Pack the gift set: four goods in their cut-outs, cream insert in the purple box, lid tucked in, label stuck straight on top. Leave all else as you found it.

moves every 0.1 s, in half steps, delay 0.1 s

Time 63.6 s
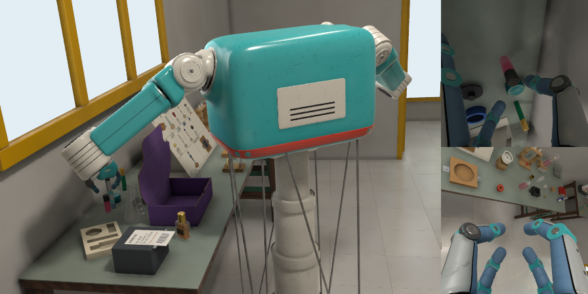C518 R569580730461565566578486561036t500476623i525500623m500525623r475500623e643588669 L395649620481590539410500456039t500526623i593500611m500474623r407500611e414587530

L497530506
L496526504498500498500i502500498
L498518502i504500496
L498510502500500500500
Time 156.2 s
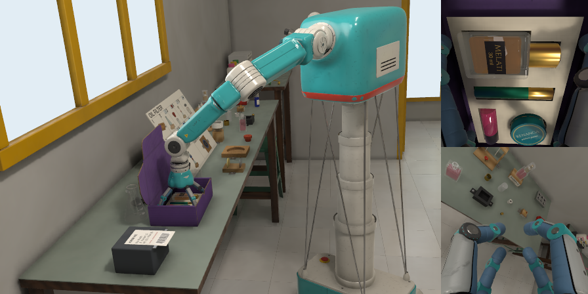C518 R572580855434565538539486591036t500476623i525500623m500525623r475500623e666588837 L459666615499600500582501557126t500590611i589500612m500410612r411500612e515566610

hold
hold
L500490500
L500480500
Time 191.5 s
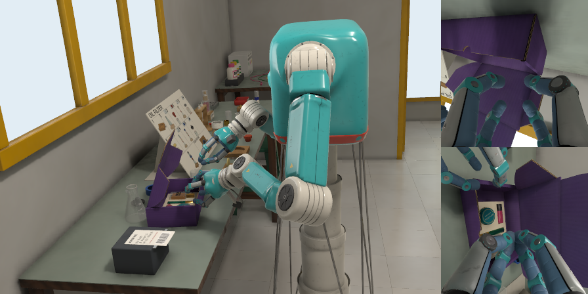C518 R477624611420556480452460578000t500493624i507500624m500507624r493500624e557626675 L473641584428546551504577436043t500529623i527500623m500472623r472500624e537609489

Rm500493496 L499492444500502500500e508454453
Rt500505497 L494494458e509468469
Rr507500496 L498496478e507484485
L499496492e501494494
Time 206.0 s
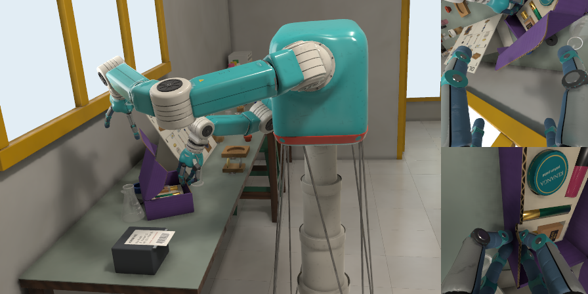C518 R456654645463593508423465554005t500489621i506500623m500507623r488500622e532615686 L426588610499576566530563428126t500573623i573500623m500427623r427500623e471557518

Ri478501484r521501487e462464546
R502496502i478502483m499478484r521502486e458458546
Ri478502483m499478484r521502486e456452542
Ri478502483m499478484r521502486e457448536
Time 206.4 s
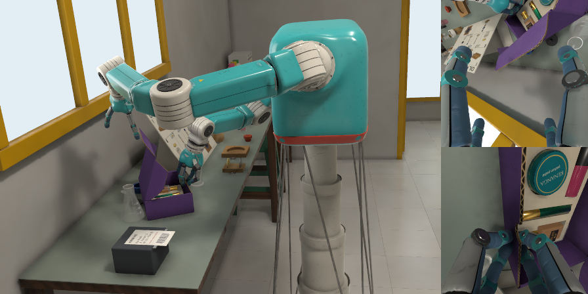C518 R456655645463593508423465554004t500489621i506500623m500507623r488500622e525608695 L426588610499576566530563428126t500573623i573500623m500427623r427500623e471557518

Ri478502483m499478484r521502486e456446528
R500494502i478502483m499478484r521502486e456444522
Ri478502484m499478484r521502486e457440518
R504496500i478502484m499478484r521502486e465450509
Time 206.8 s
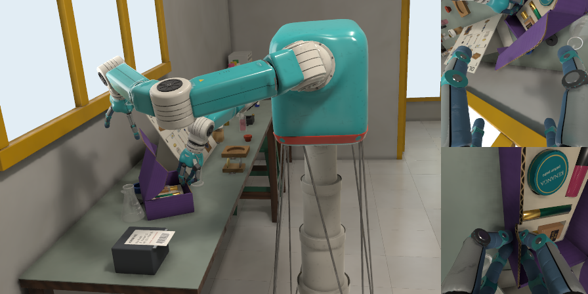C518 R456654645463593508423465554004t500489621i506500623m500507623r489500622e515596701 L426588610499576566530563428126t500573623i573500623m500427623r427500623e471557518

R506496495500502502500i478502483m499478484r521502486
R511494489i478502483m499478484r521503486
R516494480500504500500t500509495i478503484m499478484r521503486
R520496474500506500500i478503484m499478485r521503487
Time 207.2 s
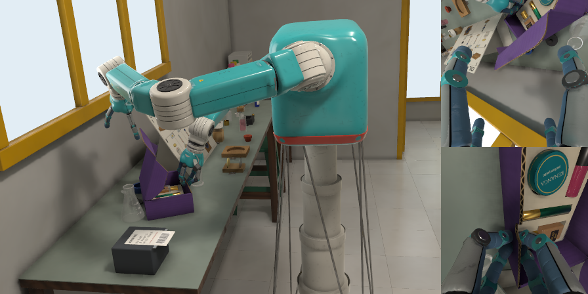C518 R457654644463593508424465554004t500489621i506500623m500507623r489500622e511590702 L426588610499576566530563428126t500573623i573500623m500427623r427500623e471558518

R522496472500508502500i478503483m499478484r521503486
R522494472500508502500i478503483m499478484r521503486
R524494472500510502500i478503483m499478484r521503486
R524496472500510502500i478503483m499478484r521503486
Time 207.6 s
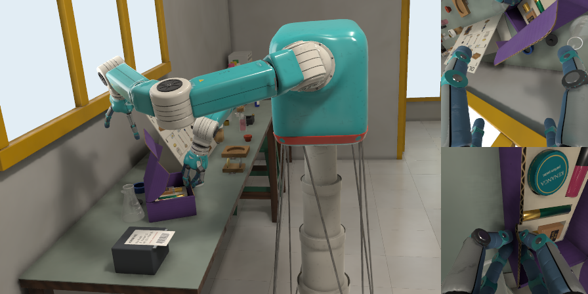C518 R461654638464593510427465558004t500489621i506500623m500507623r489500622e511592697 L426588610499576566530563428126t500573623i573500623m500427623r427500623e471557518

R524496472500510502500i478503483m499478484r521503486
R524496472500512500500i478503483m499478484r521504486
R526496472500512500500i478503483m499478484r521504486
R526496472500512502500i478503483m499478484r521504486e500506474
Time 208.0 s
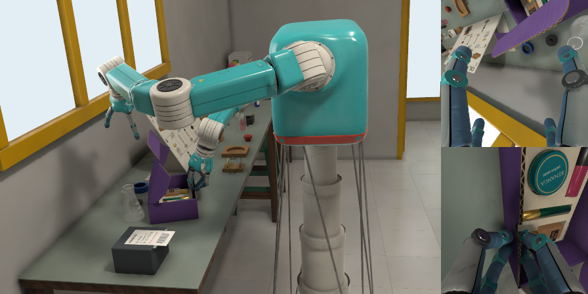C518 R466655633465593513432465564004t500489621i506500623m500507623r489500622e511595692 L426588610499576566530563428126t500573623i573500623m500427623r427500623e471557518

R524494474500514502500i477504483m499478484r521504486e496500474
R524494474500514502500i477504483m499478484r522504486e496498474
R526496474500514502500t500508496i477504483m499478484r521504486e500504474
R526496476500514502500i477504483m499478484r521504486
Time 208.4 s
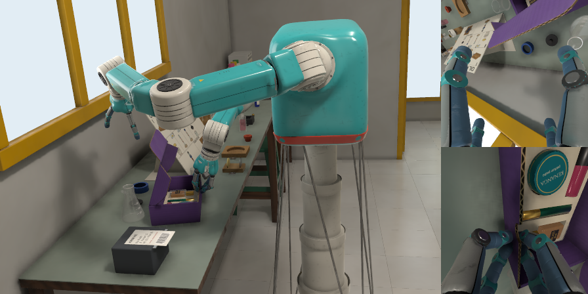C518 R471655627466593517439465571004t500489621i506500623m500507623r489500622e511596686 L426588610499576566530563428126t500573623i573500623m500427623r427500623e471557518

R526496476500514500500i477504483m499478484r521504486
R526494476500516500500i477504483m499478484r522504486
R526496476500516502500i477504483m499478484r521504486
R522496480500512502500i477504483m499478484r522504486
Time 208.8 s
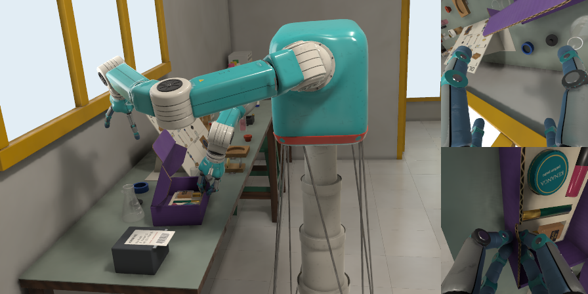C518 R476655622469593520447465577004t500489622i506500623m500507623r489500622e512598680 L426588610499576566530563428126t500573623i573500623m500427623r427500623e471557518

R517496486500508502500i477504483m499478484r522504486
R509494493500506502500t500504498i486502492m499487492r513502493 L502496500
R506496497t500500499i499500499m500499499r501500499
Rt500499500i501500500m500501500r498500500
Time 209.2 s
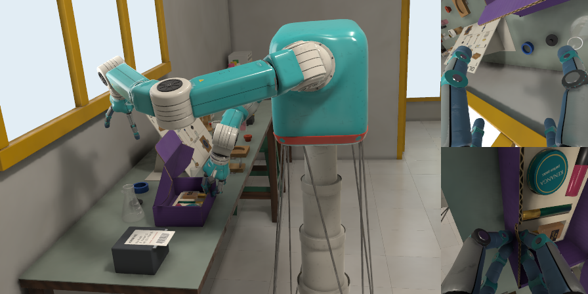C518 R480655619470593523453465581005t500489622i506500623m500507623r489500622e513600676 L426588610499576566530563428126t500573623i573500623m500427623r427500623e471557518

Rt500497500i502500500m500502500r497500500
Rt500496500i503500499m500503499r496500500
Rt500493500i510500499m500510499r493500500
Rt500489501i515500500m500517499r491500501
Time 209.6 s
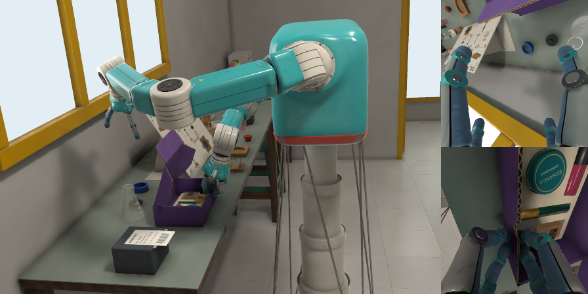C518 R480655618470592523454465581011t500485622i509500623m500510623r486500622e513600676 L426588610499576566530563428126t500573623i573500623m500427623r427500623e471557518

Rt500493501m500513500
Rr495500501
hold
hold
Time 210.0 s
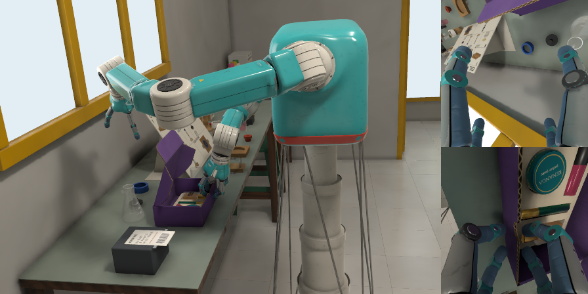C518 R480654618469592523454465581034t500477623i522500623m500523623r478500623e513600676 L426588610499576566530563428126t500573623i573500623m500427623r427500623e471557518

Rm500500501r499500500
hold
Rm500499500
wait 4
R502498500
hold
hold
R502492500 L506498495
R502482500 L511498491t500495500i496500500m500505500r504500500
R502468500500498500500 L521500484t500487500i488500500m500512500r512500500
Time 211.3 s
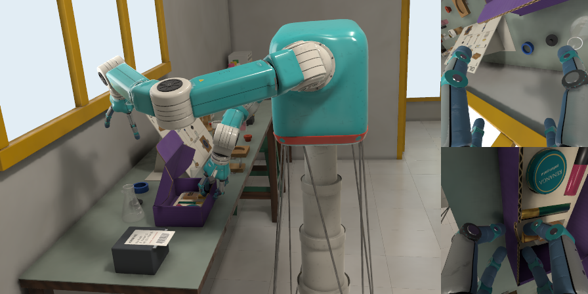C518 R480654618470592523454465581034t500476623i524500623m500524623r476500623e513600676 L427588610499576566530563428126t500573623i573500623m500427623r427500623e471557518

R504456498502492498500i499500500r501500500 L530500477t500488500m500512500
R506440497504480496500t500504499i493500498m500494498r507500498e477472508 L536502473496502502500t500490499i490500499m500511499r510500499
R508426499505468493500t500502500i498500500m500498500r502500500e469460513 L539504468495504507500t500494500i490500500m500511500r510500500
R506418501507454491500t500505498i492500497m500492497r508500497e460440520 L539508466493506509500t500495500i489500500m500512500r511500500
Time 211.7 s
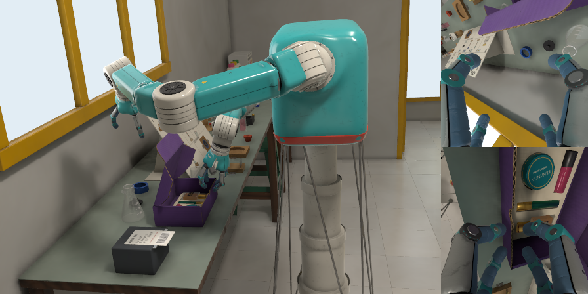C518 R481645618469593522447465577032t500477623i522500623m500522623r478500623e510596678 L432589605498576565530562428106t500560623i560500624m500441623r440500623e473558511

R504414504509444491500t500499501i501500501m500501501r499500501e446410525 L539508466489508511500t500495500i489500500m500512500r512500500
R503412508511438491500t500499501i502500501r498500501e440382528 L539508466487508513500t500495500i489500500m500512500r511500500
R501410512511436491500e450382529 L537510466487508515500t500493500i489500500m500512500r511500500
R499412516511436491500e469402533 L535510465485510515500t500492500i488500500m500512500r512500500
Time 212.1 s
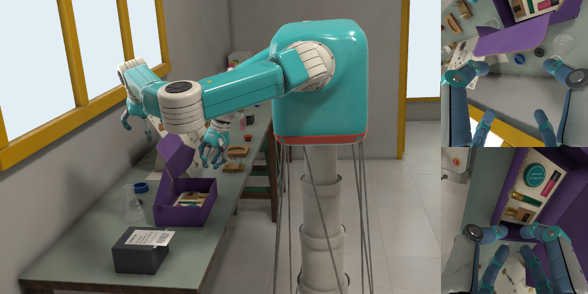C518 R481627619467593515420464547028t500479623i520500623m500520622r481500623e500577683 L440591598495580559521559422085t500553623i547500623m500454623r453500623e477556503

R496412520511436491500e483422538 L533510463483510516500t500491500i488500500m500512500r512500500
R492414527511436493500r499500500 L531510461483510516500t500491500i488500500m500512500r512500500
R491418533512434495500 L529514461485510515500t500488500i487500500m500512500r513500500
R490422539512434497500 L529518463485512515500t500488500i488500500m500508500r512500500
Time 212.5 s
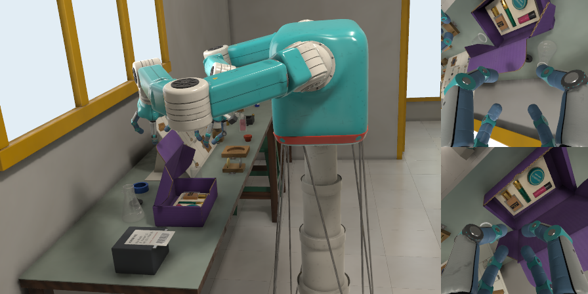C518 R481609623467594508406467501030t500478623i521500623m500521623r479500623e495559691 L447594589489586550508551415061t500543623i534500624m500468623r466500624e481553496

R488428547512436499500 L529522467483512514500t500488500i494500500m500506500r506500500
R487444555512436501500 L528528471483510514500t500488500i495500500m500504500r505500500
R487466559512434501500 L526532478483510514500t500497499i493500498m500507498r507500498
R489498555512434503500 L527536484483512514500t500488495i478500490m500521490r522500490
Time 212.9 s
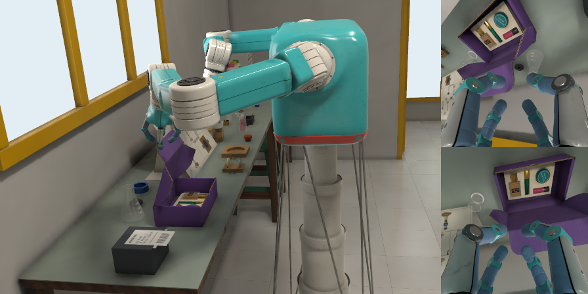C518 R478594633466594500417470453030t500478623i521500623m500521623r478500623e498547705 L452599582483590541496541409038t500528623i524500624m500477623r476500624e485552491

R488528549512434505500e534520563 L527538486481512514500t500498500i496500499m500503499r504500499
R491556537514434505500e528536548 L527540489481512514500t500488496i487500493m500513494r513500493
R492572525515436507500 L528540493483510512500t500503502i511500504m500489504r489500504
R495572514513442507500 L524540496485510509500t500502502m500490504
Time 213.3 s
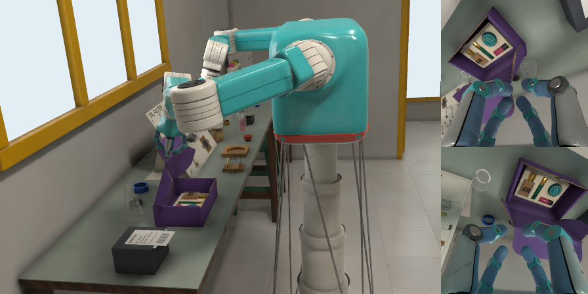C518 R475599643465593493450475417030t500478623i521500623m500521623r478500623e505549719 L458608578477592531483528405018t500520621i511500619m500488619r489500619e485554491

R497560508511450507500 L518530496487508509500
R498544502507464505500 L516520497491506507500
R500528500504478504500 L510512497494504505500
R500512500502490502500
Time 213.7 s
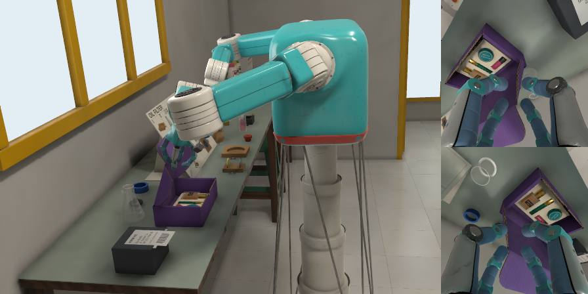C518 R474613645465593487485481403030t500478623i521500623m500521623r478500623e508555722 L462615577473593524476517404029t500522623i521500623m500479623r479500623e484558493

L504500500
hold
hold
R498502500 L498504502
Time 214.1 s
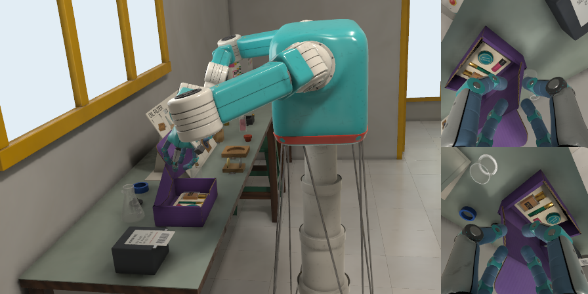C518 R474615645464592486489482402030t500478623i521500623m500521623r478500623e508556723 L462616577472593523475516404030t500522623i521500623m500478623r479500623e484559493

R492510503500502498500 L494512505502498498500
R484520505498504498500 L491524507502496498500
R477528508498506498500 L487534509504496498500
R476534506 L485540511504496498500
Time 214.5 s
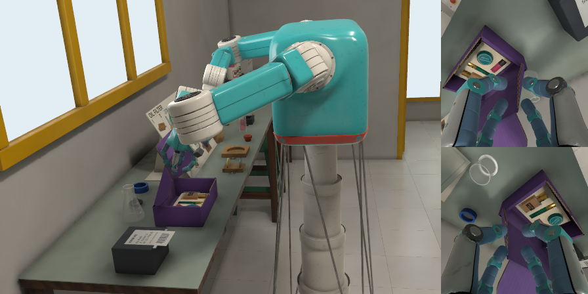C518 R472617646465593487487481403030t500478623i521500623m500521623r478500623e508557723 L461619578473593523477517404030t500522623i521500623m500478623r479500623e483561494

R478538504500502500500 L483540510
R480536502 L485538507
R484530501 L487534507
R492520499 L488524503
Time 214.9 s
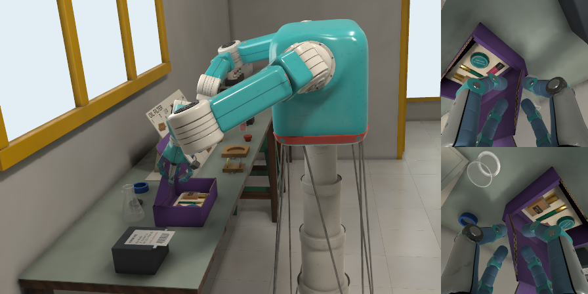C518 R466625647465593487485481403030t500478623i521500623m500521623r478500623e508562721 L457628580474593524479519404030t500522623i521500623m500478623r479500623e483567497

R496508500 L494514501
R500500500
R502498500
Rt500504500i496500500m500496500r504500500 Lt500496500i497500500m500504500r503500500
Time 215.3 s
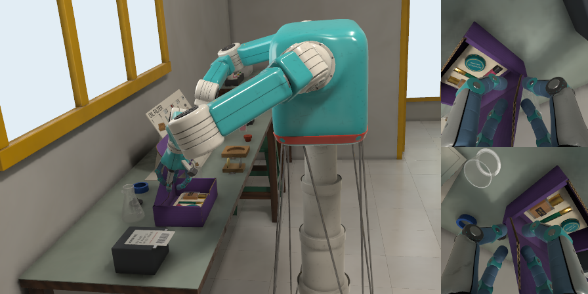C518 R465629647465593487485481403030t500478623i521500623m500521623r478500623e508564720 L455633581473593524479519404030t500522623i521500623m500478623r479500623e483569498

Rt500505500i495500500m500495500r505500500 L500498500t500495500i496500500m500505500r504500500
Rt500505500i495500500m500495500r505500500 Lt500495500i496500500m500505500
Rt500505500i495500500m500495500r505500500 Lt500495500i496500500m500505500r504500500
Rt500505500i495500500m500495500r505500500 Lt500495500i496500500m500505500r504500500
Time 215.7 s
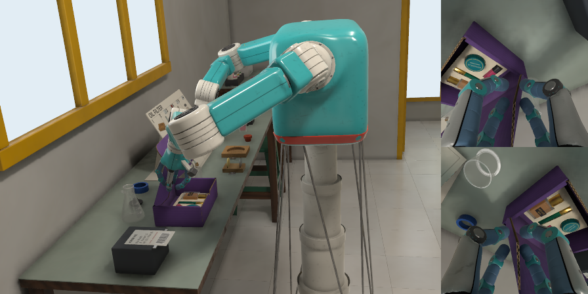C518 R465629647465593487485481403021t500483623i517500623m500517623r482500623e508564720 L455633581473593524479519404022t500517623i518500623m500482623r482500623e483569498

Rt500505500i495500500m500495500r505500500 Lt500495500i496500500m500505500r504500500
Rt500505500i494500500m500495500r505500500 L502496500t500495500i495500500m500506500r504500500
Rt500505500i494500500m500494500r506500500 Lt500499500i495500500m500506500r504500500
Rt500505500i494500500m500494500r506500500 Li495500500m500506499r505500500
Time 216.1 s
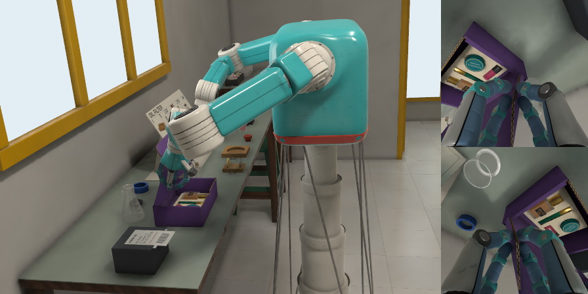C518 R465629647465593487485481403010t500489623i512500624m500512623r488500623e508564720 L455633581473593524479519404011t500512624i514500623m500488624r486500623e483569498

Rt500500499i499500499r506500499 Li495500500m500506499r505500500
Rt500504498i494500497m500494497r505500497 Lt500501500i495500500m500501500r501500500
Rt500508495i487500492m500488492r511500493 Li495500500
Rt500512493i482500489m500483488r516500489 Lt500496498i496500497m500506497r506500497
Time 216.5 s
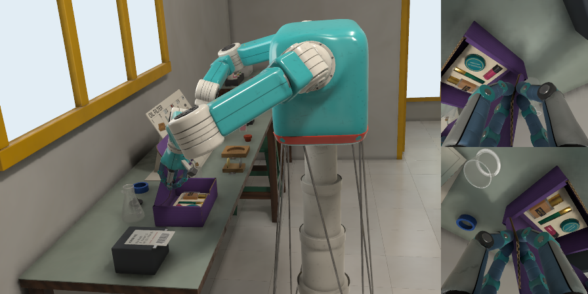C518 R465629647465593487485481403006t500490623i510500624m500509625r491500624e508564720 L455632581473593524479519404008t500512624i509500624m500492624r488500624e483569498

Rt500512493 L502498500t500492496i490500493m500512493r512500494
Rt500511494m500484490r516500490 Lt500488494i485500489m500518489r518500490
Li484500490r518500490
Rt500510494
hold
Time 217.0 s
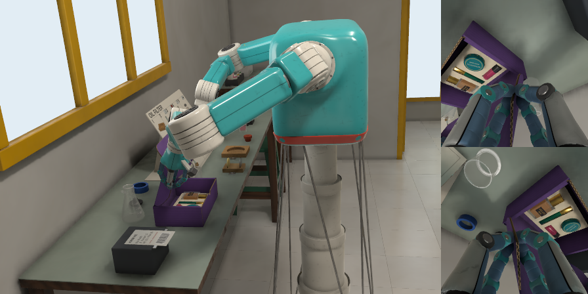C518 R465629647465593487485481403003t500492623i508500623m500508623r491500623e508564720 L455632581473593524479519404003t500509622i508500622m500493623r490500623e483569498

hold
hold
hold
L504498500
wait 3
R502498498496506498500 L504498502504494498500t500492495i485499491r518499489
R504498496492512499500 L506498503508488495500
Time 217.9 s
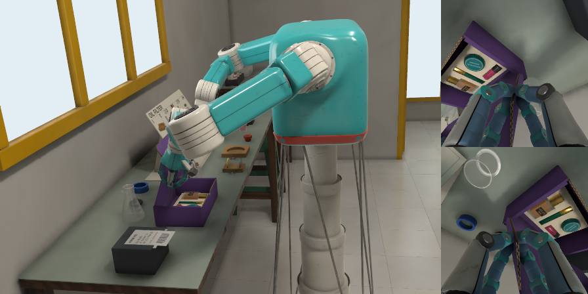C518 R465629647465593487485481403003t500492622i508500623m500508623r491500623e508564720 L455632581473593524479519404003t500509622i508500622m500493623r490500623e483569498

R505498491486522499500 L509498505511480493500
R505500489482530498500 L509500509517470490500
R505500486478534498500 L511500511521464490500e511518493
R505500484476538498500 L509500511523462490500
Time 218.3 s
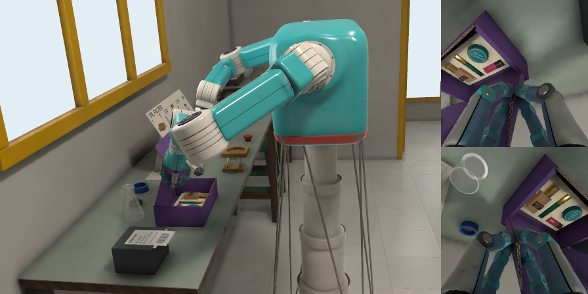C518 R466629645464592483467470410003t500492622i508500623m500508623r491500623e510568721 L457633582473592529498530405003t500509622i508500622m500493623r490500623e485572497

R505500484474540498500 L509500513523462488500i485499491m501517489r518499489
R505500484474538498500 L507500513523462490500i485499491m501517489r518499489
R503498484476538500500e514530499 L505498514523462490500i485498491m501517489r518498489
R503500484478536502500 L505500514524464494500t500492496i486498491m501517489r518498489
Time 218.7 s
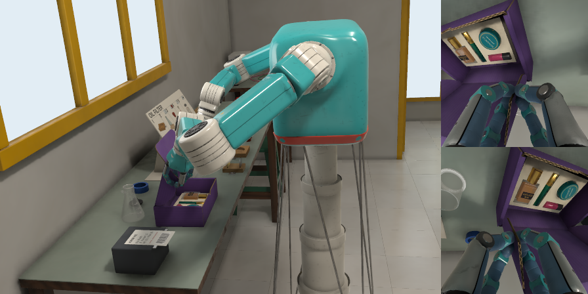C518 R466629642458588477443455431003t500492622i509500623m500509623r491500623e513575722 L459633585470588536528544415003t500509622i508500622m500493623r490500623e488577496

R507506485483528510500 L511506511520472502500i486498491m501518489r518498489
R515514487488522519500 L519514506517478512500i486498491m501518489r518498489
R523524488495512529500 L524524502514488527500i486498491m501518488r518498489
R527530491503504538500 L528530497511496537500i486498491m501518488r518498489
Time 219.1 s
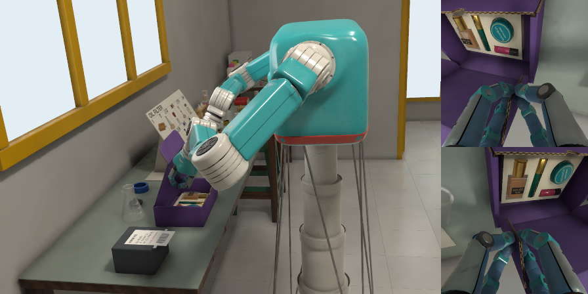C518 R467631639445580477436442449004t500492622i509500623m500509623r491500623e517583721 L461635587458581541541557429004t500509622i508500623m500492623r490500623e494585495

R530536493506500544500 L530536495510500541500i486498491m501518488r518498489
R530540493508498543500 L528538495508500541500i486498492m501518488r518498489
R526540494508498541500t500509495m500482489 L524538496508500541500i486498492m501518488r518498489
R522536494507498537500e541546486 L520534496508500539500i486497492m501518488r518498489e578548499
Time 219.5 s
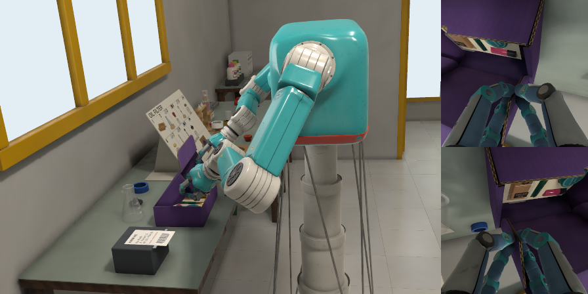C518 R473639638423561482456428446004t500492622i509500623m500509623r491500623e527597719 L466643587436562545522571433004t500509622i508500623m500492623r490500623e510599492

R516528495505498528500 L514526497505500530500i486497491m501519488r518497489
R510518497504498518500 L508516499504502518500i486497491m501519488r518497489
L504506500i486497491m501519488r518497489
R502504500 L502500500i486497491m501519488r518497489
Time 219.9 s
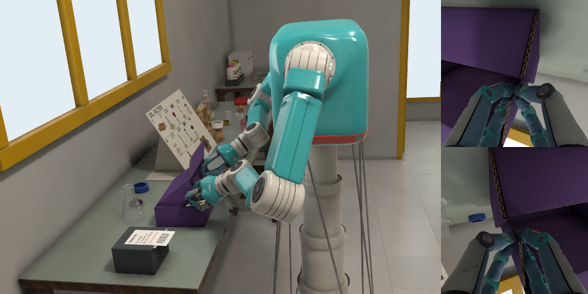C518 R475644638413546484470423443004t500492622i509500623m500509623r491500623e534605716 L469648586426547547508576436003t500509622i508500623m500492624r490500623e523607492

L500498500500500502500i486497491m501519488r518497489
Lt500493496i486497491m501519487r518497488
Li486497491m501519487r518497488
Rt500507497i487500493m500486492r513500493 Lt500494497i488497493m501518489r517497490
Rt500502499i495500498m500495498r504500498 Lt500496498i491497495m501516491r515497492
